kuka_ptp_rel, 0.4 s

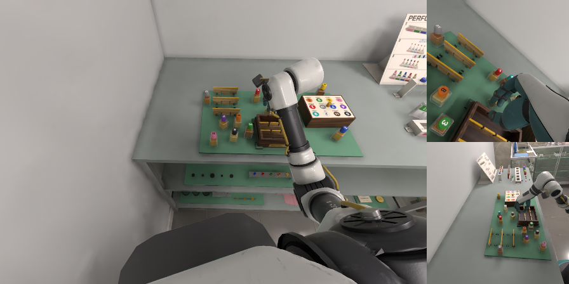R joints 22 27 118 16 -101 23, 486 -358 122, 0 0 -100, 96 -28 0, 13, tips 15 33 125, 24 61 126, 7 61 125, -10 40 66, -22 39 59. Torso joints 349. Base. Camera 78 -26 579, 55 -16 -82, -28 -96 1

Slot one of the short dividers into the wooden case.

PTP_REL {A1 6.35, A2 -17.59, A3 -10.16, A4 -17.25, A5 3.20, A6 -8.21}
